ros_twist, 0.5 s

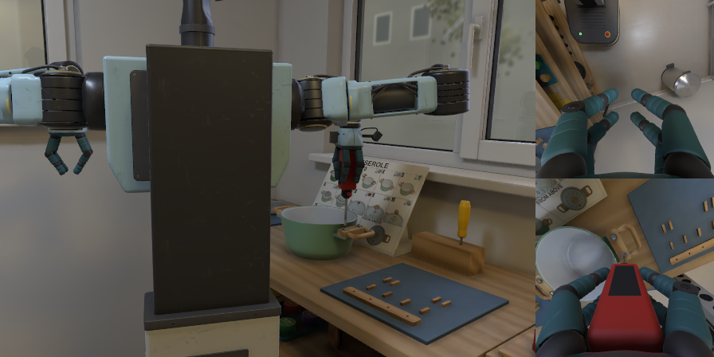R 291 -430 259, 0 1 -100, -99 12 0, 35, tips 19 -26 130, 19 26 130, -19 25 131, -19 -26 131. L 355 280 291, 0 0 -100, -1 100 0, 16, tips 19 16 131, 19 -16 131, -19 -16 131, -19 16 131. Base. Camera -795 90 446, 95 -26 -16, -26 -97 1

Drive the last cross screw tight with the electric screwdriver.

right_twist: {linear: {x: 0.033, y: -0.083, z: 0.031}, angular: {x: -0.02, y: 0.01, z: -0.06}}
right_gripper: {position: 0.020}
right_thumb: {thumb_x: 0.000, thumb_y: 0.000, thumb_z: 0.000}
right_index: {index_x: 0.000, index_y: 0.000, index_z: 0.000}
right_middle: {middle_x: 0.000, middle_y: 0.000, middle_z: 0.000}
right_ring: {ring_x: 0.000, ring_y: 0.000, ring_z: 0.000}
left_twist: {linear: {x: 0.000, y: 0.000, z: 0.000}, angular: {x: 0.00, y: 0.00, z: 0.00}}
left_gripper: {position: 0.016}
left_thumb: {thumb_x: 0.000, thumb_y: 0.000, thumb_z: 0.000}
left_index: {index_x: 0.000, index_y: 0.000, index_z: 0.000}
left_middle: {middle_x: 0.000, middle_y: 0.000, middle_z: 0.000}
left_ring: {ring_x: 0.000, ring_y: 0.000, ring_z: 0.000}
cmd_vel: {linear: {x: 0.000, y: 0.000}, angular: {z: 0.000}}
